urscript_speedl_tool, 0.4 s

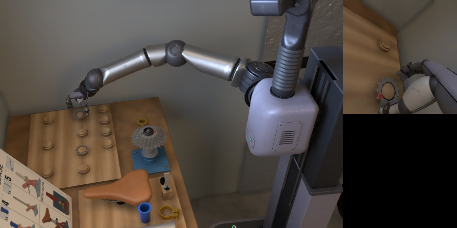R -359 995 1172, -1 100 1, -89 -2 46, 61, tips 13 2 105, 20 76 105, 5 76 105, -8 34 56. Base. Camera 1044, 0 65 76, 100 1 0

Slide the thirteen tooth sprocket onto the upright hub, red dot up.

speedl(in_tool([0.000, -0.001, 0.028, -0.01, 0.00, 0.00]), a=5)
rq_move(60)
set_thumb([0.000, 0.000, 0.000])
set_index([0.000, 0.000, 0.000])
set_middle([0.000, 0.000, 0.000])
set_ring([0.000, 0.000, 0.000])
set_base([0.000, 0.000, 0.000])
